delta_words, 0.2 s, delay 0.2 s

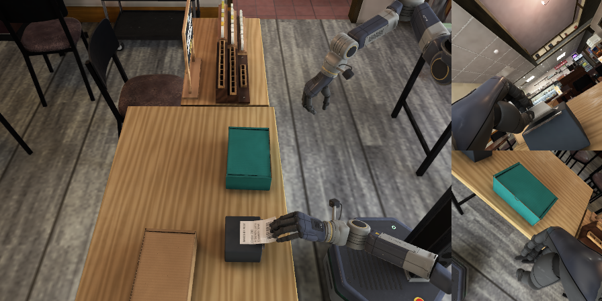R 342 874 946, 29 95 -9, -95 28 -16, 24, tips 15 27 125, 21 66 126, 4 66 125, -12 67 122, -28 69 109. L 147 933 496, -88 47 2, 47 88 -1, 0, tips 16 -42 123, 22 -51 126, 4 -52 125, -12 -48 120, -28 -49 109. Base. Camera 1843, 0 76 65, 100 0 0

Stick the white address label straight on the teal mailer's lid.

R right 0 tipaway 0 open 1t500500500i500500500m500499500r500500500l500500500 L right 4 up 67 tipright 3t501483493i498512495m501505497r500501500l500499500 B500500500
